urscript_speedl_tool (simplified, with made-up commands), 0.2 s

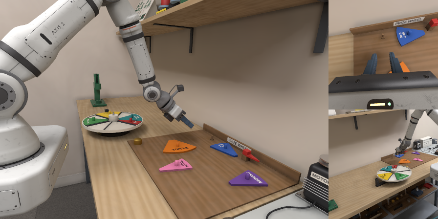R 116 279 812, 71 66 24, 31 0 -95, 30. Camera 374, 1 26 97, 100 -3 0

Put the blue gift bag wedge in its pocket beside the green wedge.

speedl(in_tool([0.103, 0.189, 0.158, -0.29, -0.03, 0.29]), a=5)
rq_move(186)
